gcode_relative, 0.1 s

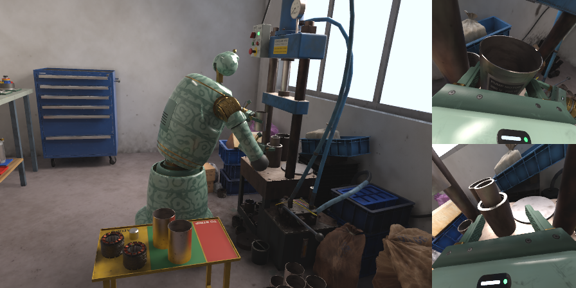R 602 23 613, 94 28 -18, 27 -96 -8, 87. L 639 189 753, 73 -62 -28, -65 -76 0, 84. Base. Camera -397 -1532 1141, 36 89 -28, 93 -36 5

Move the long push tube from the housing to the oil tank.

T1 G91 G1 X6.6 Y9.8 Z8.6 A-1.0 B-0.2 C1.8 S87.4
T2 G91 G1 X0.0 Y0.0 Z0.0 A0.0 B0.0 C0.0 S73.5
